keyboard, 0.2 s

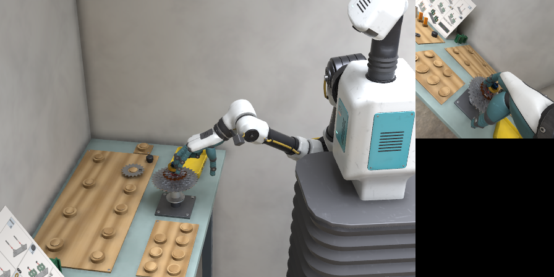R -34 1062 1563, -17 98 -2, -98 -18 -9, 89, tips 15 -5 124, 23 100 125, 10 97 125, -10 40 66, -22 39 59. Base. Camera 1208, 0 52 85, 100 0 0

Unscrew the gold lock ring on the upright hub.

> d5 w21 x1 middle 0 -1 -1
